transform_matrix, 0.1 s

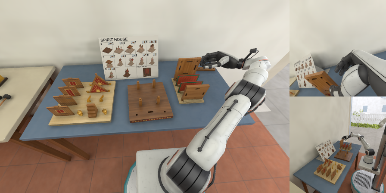R 675 -310 133, -1 94 -34, 100 1 0, 48, tips 21 32 177, 30 101 178, 6 101 178, -18 102 173, -39 105 155. Base. Head -4 51. Camera 18 149 615, 63 -4 -78, -7 -100 0
matrix: -0.005 1.000 -0.008 0.675 0.338 0.009 0.941 -0.310 0.941 0.002 -0.338 0.133; gripper: 0.048; thumb: 0.021 0.032 0.177; index: 0.030 0.101 0.178; middle: 0.006 0.101 0.178; ring: -0.018 0.102 0.173; little: -0.039 0.105 0.155
base: 0.000 0.000 0.000
head: -0.069 0.889

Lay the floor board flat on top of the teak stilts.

matrix: -0.005 1.000 -0.007 0.673 0.337 0.008 0.942 -0.296 0.942 0.003 -0.337 0.127; gripper: 0.037; thumb: 0.021 0.038 0.177; index: 0.030 0.096 0.178; middle: 0.006 0.096 0.178; ring: -0.018 0.097 0.173; little: -0.039 0.100 0.155
